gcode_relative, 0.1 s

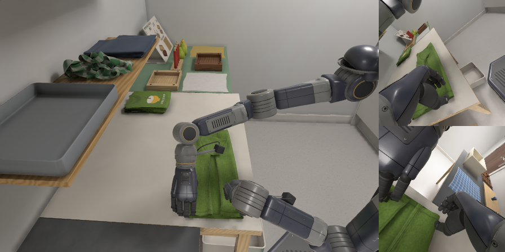R 599 94 847, 0 -7 -100, -5 100 -7, 27, tips 15 26 124, 21 68 126, 4 68 125, -12 69 122, -28 71 109. L 442 85 848, 0 -7 -100, -5 100 -7, 26, tips 15 -26 124, 21 -68 126, 4 -67 125, -13 -68 122, -28 -70 109. Base. Camera 545 588 1505, 9 -81 -57, -100 -9 -2

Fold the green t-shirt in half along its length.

T1 G91 G1 X0.4 Y-0.3 Z-3.0 A0.0 B0.0 C0.0 S27.3
T2 G91 G1 X-0.1 Y0.1 Z-3.1 A0.0 B0.0 C0.0 S25.9
